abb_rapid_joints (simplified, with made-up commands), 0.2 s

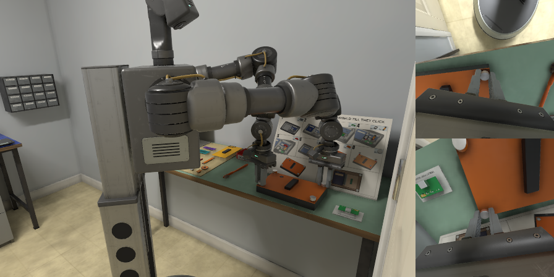R joints 91 -8 -114 54 -71 15 114, 601 -16 846, 0 0 -100, -63 77 0, 18. L joints 104 -2 -125 119 -52 -3 -132, 378 45 846, 0 0 -100, -38 93 0, 18. Torso joints 714. Base. Camera 83 -805 1299, 11 95 -30, 99 -13 -4
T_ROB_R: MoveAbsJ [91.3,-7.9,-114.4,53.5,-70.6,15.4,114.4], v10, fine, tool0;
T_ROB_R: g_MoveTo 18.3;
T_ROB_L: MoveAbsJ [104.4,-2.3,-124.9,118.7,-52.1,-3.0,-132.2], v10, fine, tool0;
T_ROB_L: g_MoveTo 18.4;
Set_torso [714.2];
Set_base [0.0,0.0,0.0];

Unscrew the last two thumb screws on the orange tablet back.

T_ROB_R: MoveAbsJ [93.7,-8.6,-120.9,56.1,-65.1,20.1,88.3], v150, fine, tool0;
T_ROB_R: g_MoveTo 0.4;
T_ROB_L: MoveAbsJ [103.2,-1.5,-123.4,118.5,-54.1,-3.4,-102.7], v30, fine, tool0;
T_ROB_L: g_MoveTo 0.4;
